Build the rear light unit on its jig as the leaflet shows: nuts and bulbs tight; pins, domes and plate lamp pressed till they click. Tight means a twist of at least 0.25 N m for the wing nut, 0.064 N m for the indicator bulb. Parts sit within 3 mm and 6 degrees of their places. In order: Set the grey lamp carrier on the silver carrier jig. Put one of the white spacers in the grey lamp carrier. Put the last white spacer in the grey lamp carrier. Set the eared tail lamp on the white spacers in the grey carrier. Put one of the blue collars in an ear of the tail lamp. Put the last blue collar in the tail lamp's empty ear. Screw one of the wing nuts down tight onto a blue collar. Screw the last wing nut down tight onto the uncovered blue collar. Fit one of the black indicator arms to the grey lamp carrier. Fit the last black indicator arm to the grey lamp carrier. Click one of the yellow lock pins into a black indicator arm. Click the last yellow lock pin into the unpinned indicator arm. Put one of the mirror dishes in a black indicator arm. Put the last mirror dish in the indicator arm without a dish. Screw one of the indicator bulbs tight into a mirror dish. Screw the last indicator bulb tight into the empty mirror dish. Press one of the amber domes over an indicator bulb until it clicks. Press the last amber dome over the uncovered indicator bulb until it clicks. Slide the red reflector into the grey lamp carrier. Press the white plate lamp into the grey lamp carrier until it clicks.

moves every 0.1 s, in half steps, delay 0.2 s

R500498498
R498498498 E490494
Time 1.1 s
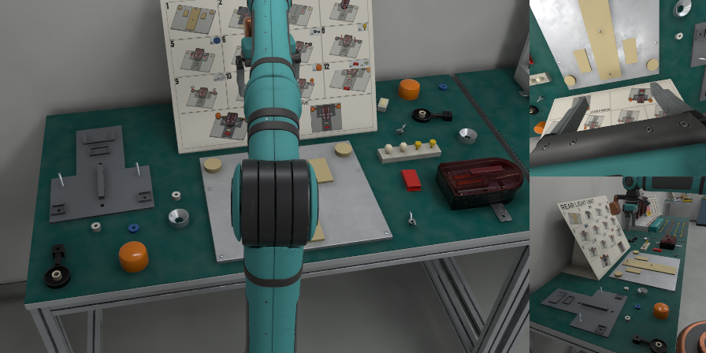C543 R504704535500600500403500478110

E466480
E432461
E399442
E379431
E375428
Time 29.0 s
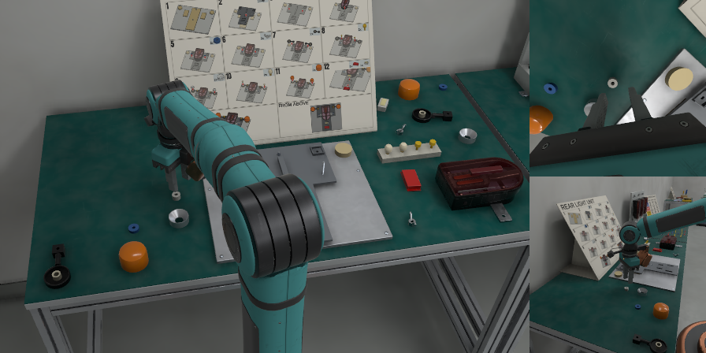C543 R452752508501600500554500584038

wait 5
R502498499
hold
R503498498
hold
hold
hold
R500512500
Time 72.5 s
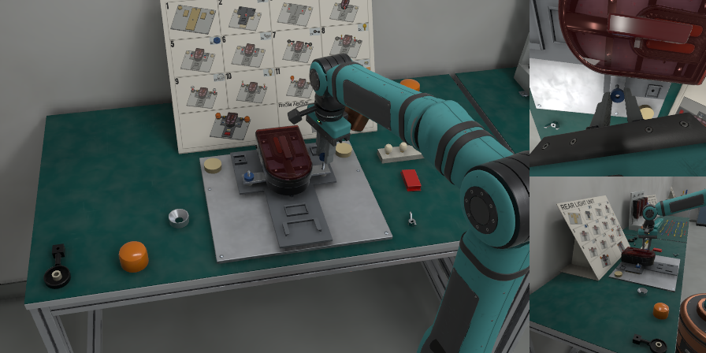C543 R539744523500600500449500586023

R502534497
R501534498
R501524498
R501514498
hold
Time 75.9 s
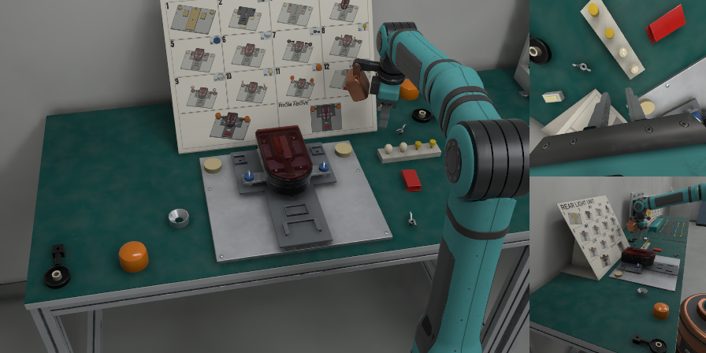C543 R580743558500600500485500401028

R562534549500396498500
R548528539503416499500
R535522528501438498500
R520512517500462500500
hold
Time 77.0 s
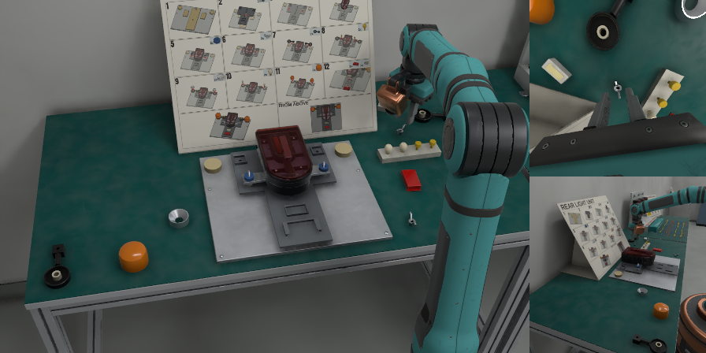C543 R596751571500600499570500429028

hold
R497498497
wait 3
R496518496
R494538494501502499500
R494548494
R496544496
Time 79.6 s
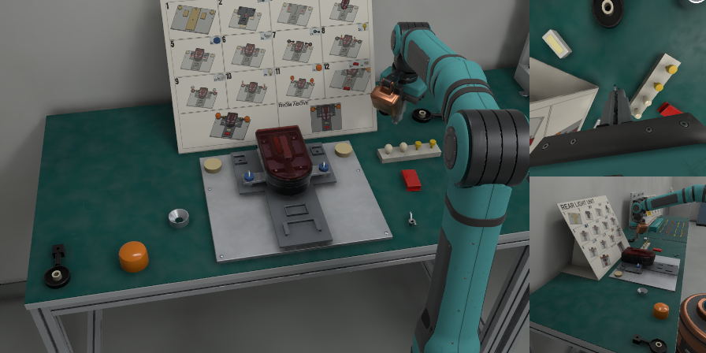C543 R587745564500600500579500438003

R394472409498448501500
R396478409498448501500
R395486409498448501500
R396490409500448500500
R394496408500446500500
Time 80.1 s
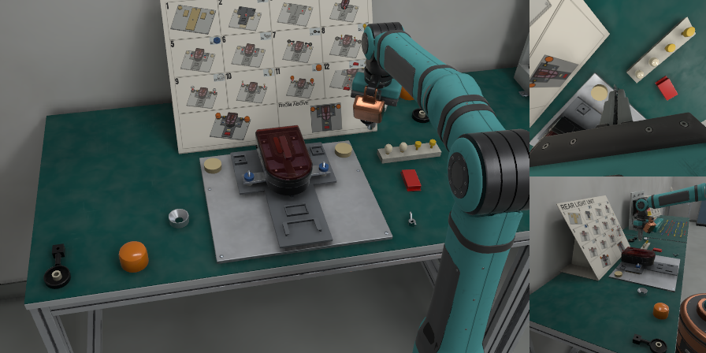C543 R567738547501600500595500468003

R397502410498448502500
R401508415498450502500
R411514424498456502500
R430518438500464502500
R449522455500474502500
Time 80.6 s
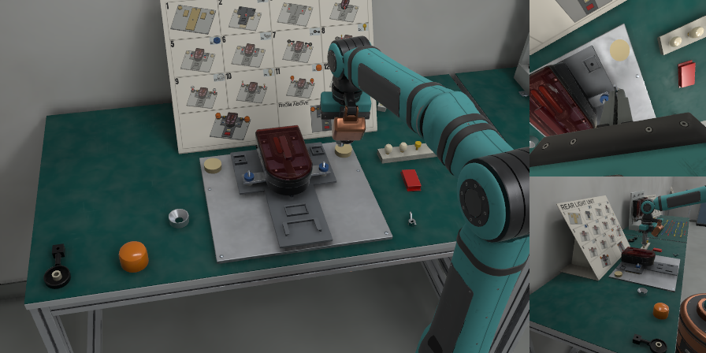C543 R547738530501600500600499503003

R471516473
R486508486500492500500
R495502493
hold
hold
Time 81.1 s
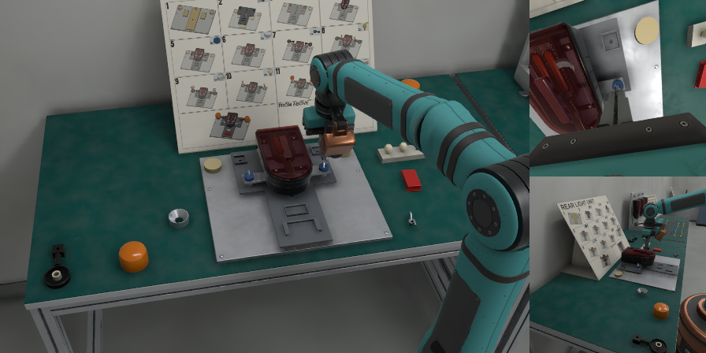C543 R539741523500600500598500518003

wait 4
R502498498
hold
hold
R502504500
R502512500
R502518500
R500520498
R500520498
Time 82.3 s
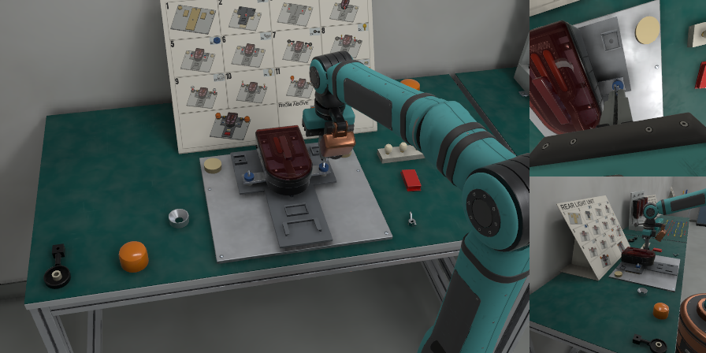C543 R539742523500600500598500518003

R500520498
R500514500
hold
hold
hold
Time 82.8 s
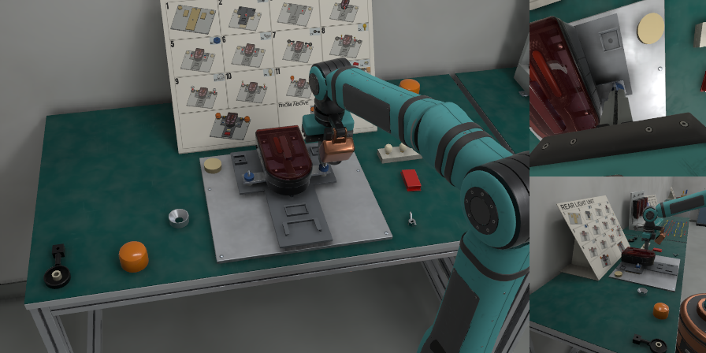C543 R539746523500600500598500518003

R502502498500544500500
R502502498500588500500
R502502498500622500500
R502502500500636500500
R502502500500642500500
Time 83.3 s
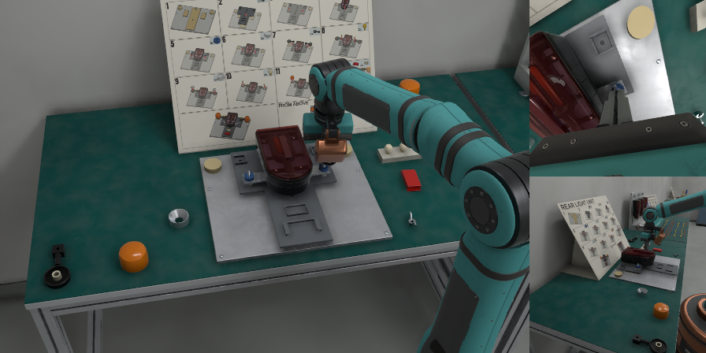C543 R539746523500600500599500483003

R502502499500644500500
R502502499500644500500
R501502499500644500500
R504500498500644500500
R504500497500644500500
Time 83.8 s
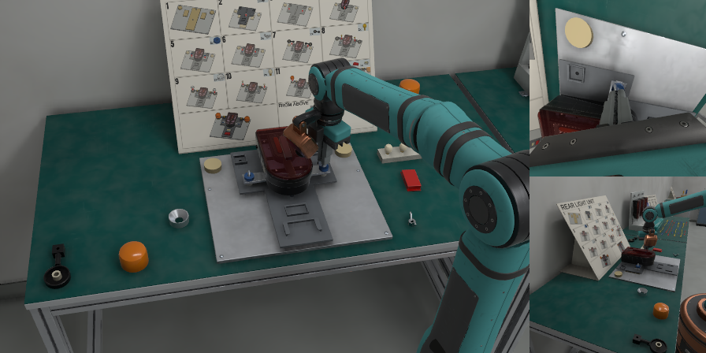C543 R538746523500600500551500414003

R503500497502644500500
R502500498502644500500
R502500498500644500500
R501500497500644500500
R502500496500646500500
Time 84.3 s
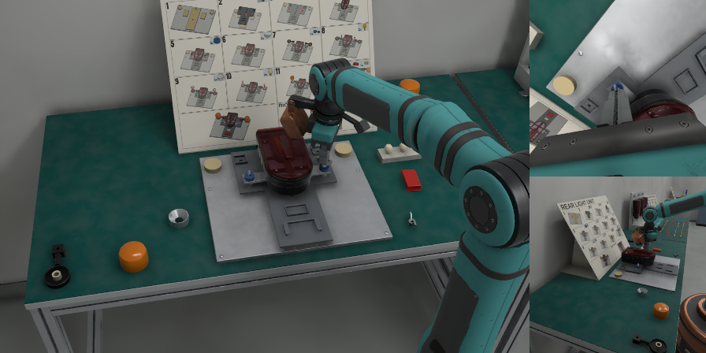C543 R539746523500600500458500409003

R502500496500646500500
R502500497500644500500
R502500496500644500500
R501500496500644500500
R500500496500644500500
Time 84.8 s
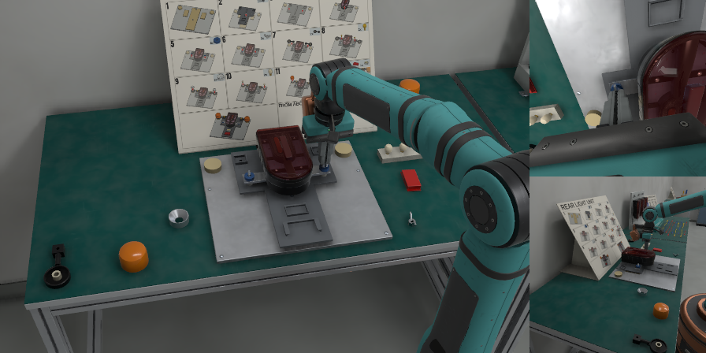C543 R539746523500600500401500485003

R499500496500644500500
R499500496500644500500
R501500497500644500500
R500500497500644500500
R500500497500644500500
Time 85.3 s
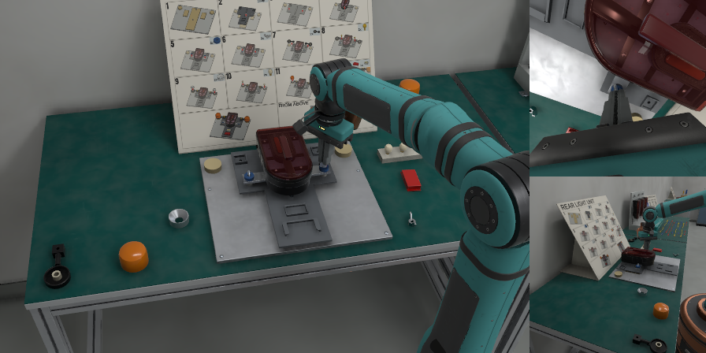C543 R539746523500600500432500573003

R499500497500644500500
R498500499500644500500
R498500500500644500500
R498500500500644500500
R500500500501636502500
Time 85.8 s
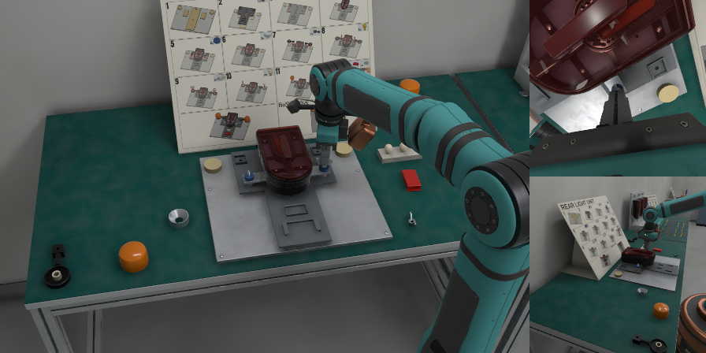C543 R539746523500600500523500597003

R499500498501600502500
R500500500500558500500
hold
hold
R501500498
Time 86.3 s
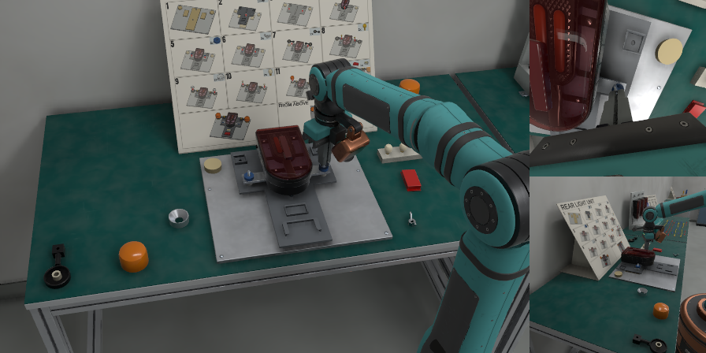C543 R539746523500600500581500558003

hold
R501500498500500500521
hold
hold
hold
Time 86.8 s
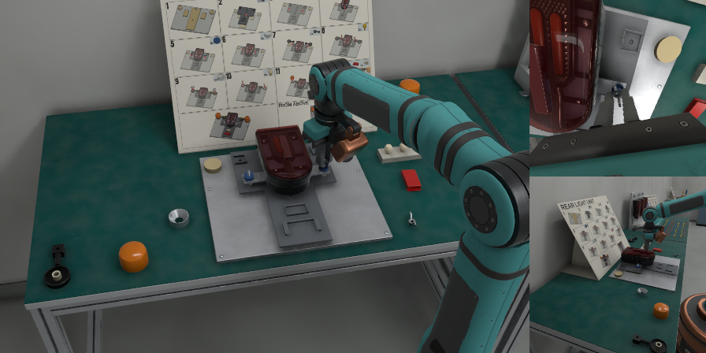C543 R539747523500600500583500557024

R501494498500498500500
R501484498500488500500
R501472498500472500500
R501472498502436501500
R501480498500398500500
R501490499500370500500
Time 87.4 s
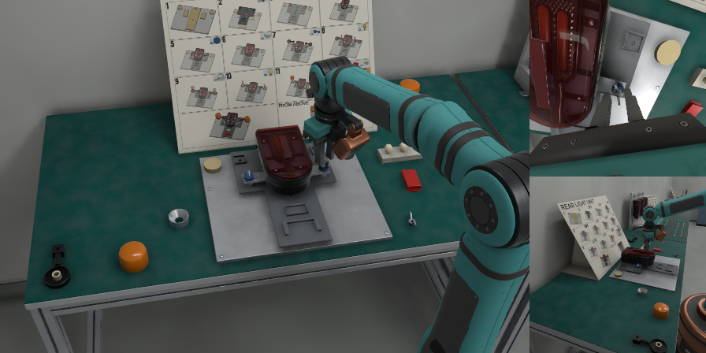C543 R539744523500600500574500567024

R499496498500356500500
R499498498500352500500
R499498498500350500500
R502496498500350500500
R502496498500350500500
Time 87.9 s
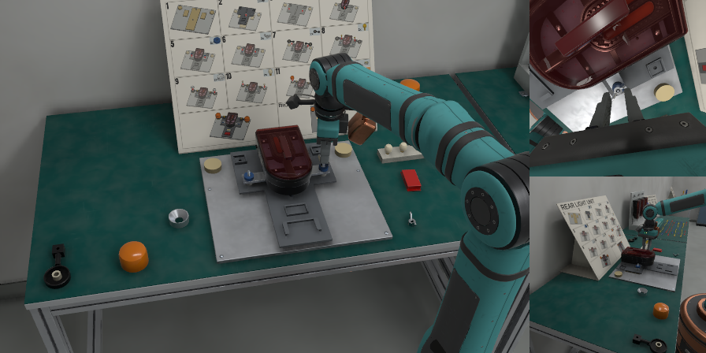C543 R539743523500600500500500600024

R501496498500350500500
R501498498502350501500
R501498498502348501500
R502498499501348502500
R502498499500350500500
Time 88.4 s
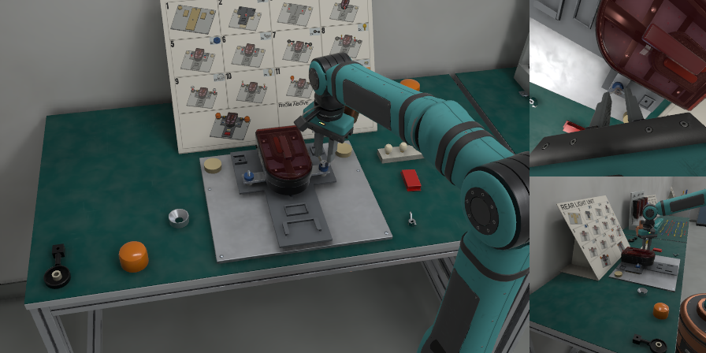C543 R539743523500600500414500552024

R501498498500350500500
R500498498500350500500
R500498498500350500500
R501498498500350500500
R501498498500350500500
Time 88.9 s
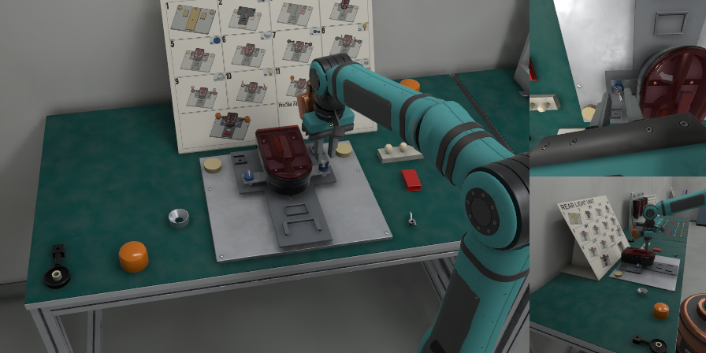C543 R539743523500600500412500453024

R501498499500348500500
R502498499498348501500
R502498499498350501500
R500498498500350500500
R500498498500350500500
